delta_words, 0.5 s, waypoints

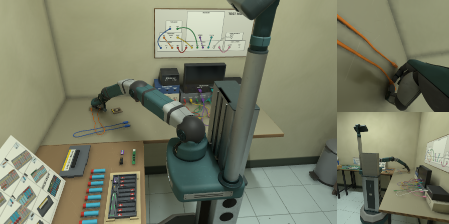R -440 814 1395, 10 85 51, -97 -3 24, 1, tips 18 34 105, 19 57 107, 7 43 71. Base. Camera 1633, 1 51 86, 100 -2 0

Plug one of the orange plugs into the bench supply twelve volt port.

R right 3 down 4 near 21 tipnear 15 cw 15 tipleft 6 close 1t500501501i500497500m500500497 B500500500
